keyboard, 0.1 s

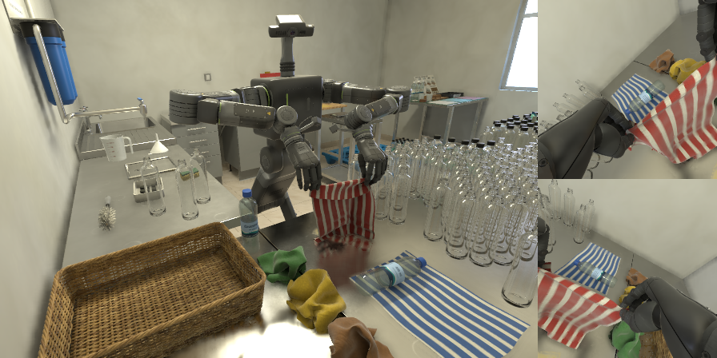R 121 357 807, 15 99 0, 35 -5 -93, 0, tips 18 46 122, 22 58 127, 5 52 124, -12 49 121, -27 51 109. L 312 381 879, -2 100 -6, -29 5 96, 0, tips 14 -41 123, 20 -52 126, 3 -50 126, -13 -47 122, -28 -49 109. Base. Camera 604, -2 38 93, 100 4 0

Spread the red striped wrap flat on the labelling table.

-
